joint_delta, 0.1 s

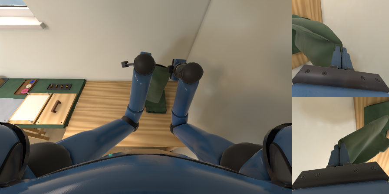R joints -11 24 142 -3 -113 -81, 549 -141 1357, 79 9 -60, -61 7 -79, 6. L joints -34 34 126 -29 -110 -87, 573 8 1374, 79 1 -61, 60 -15 78, 6. Torso joints 842. Base. Head 0 57. Camera 100 0 1755, 54 0 -84, 0 -100 0

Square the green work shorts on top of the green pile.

R500500501500500500497 L499500501498501499497 B500500500
